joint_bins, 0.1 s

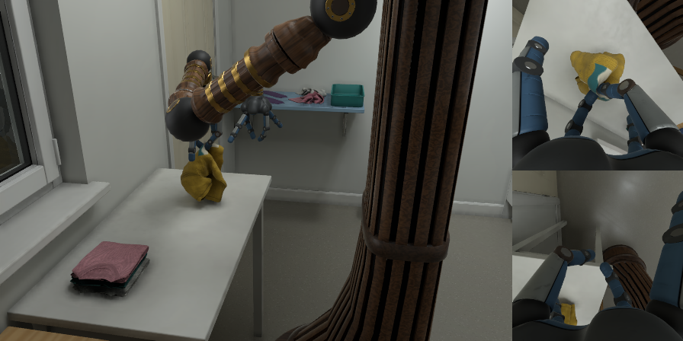R joints 98 83 -121 110 71 -64 -126, 412 -611 929, -1 0 -100, -81 58 1, 20, tips 0 -20 179, 146 0 158, 0 20 179, -146 0 158. L joints -5 52 -71 89 50 -104 78, 527 -233 1011, -1 0 -100, -100 7 1, 0, tips 0 9 176, 116 0 177, 2 -10 175, -115 0 177. Torso joints 508. Base. Camera 85 1178 1521, 17 -91 -38, -98 -18 -1

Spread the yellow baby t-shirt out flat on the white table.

128 128 128 128 128 128 128 26 128 128 128 128 128 128 128 128 128 128 128 128 124 127 132 125 125 127 140 0 128 128 128 128 128 128 128 128 128 128 128 128 128 128 128 128
